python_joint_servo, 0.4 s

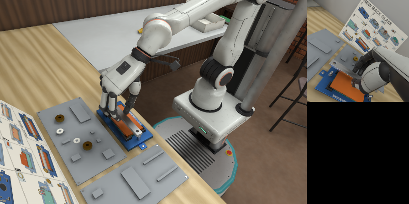R joints 9 -13 125 1 36 -25, 548 -31 90, 1 1 -100, 100 -1 1, 18, tips 22 47 176, 34 85 178, 9 86 178, -15 60 79, -31 59 72. Torso joints 323. Base. Camera 837 396 616, -53 -52 -67, -77 63 12
arm.servo_j([0.151, -0.223, 2.178, 0.024, 0.629, -0.429])
arm.gripper.move(0.018)
arm.move_thumb(0.022, 0.047, 0.176)
arm.move_index(0.034, 0.085, 0.178)
arm.move_middle(0.009, 0.086, 0.178)
arm.move_ring(-0.015, 0.060, 0.079)
arm.move_little(-0.031, 0.059, 0.072)
torso.move(0.323)
base.move(0.000, 0.000, 0.000)

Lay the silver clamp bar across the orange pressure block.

arm.servo_j([0.187, -0.259, 2.224, 0.047, 0.644, -0.489])
arm.gripper.move(0.003)
arm.move_thumb(0.023, 0.056, 0.174)
arm.move_index(0.033, 0.081, 0.177)
arm.move_middle(0.009, 0.082, 0.176)
arm.move_ring(-0.015, 0.061, 0.079)
